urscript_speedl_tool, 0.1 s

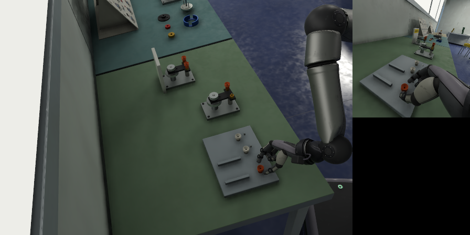R 130 778 488, -60 77 -21, -32 1 95, 16, tips 13 20 104, 13 59 106, 5 36 62, -8 34 55. Base. Camera 817, -11 74 66, 99 15 0

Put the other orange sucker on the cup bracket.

speedl(in_tool([-0.001, 0.001, 0.011, 0.00, 0.00, 0.00]), a=5)
rq_move(204)
set_thumb([0.000, 0.000, 0.000])
set_index([0.000, 0.000, 0.000])
set_middle([0.000, 0.000, 0.000])
set_ring([0.000, 0.000, 0.000])
set_base([0.000, 0.000, 0.00])
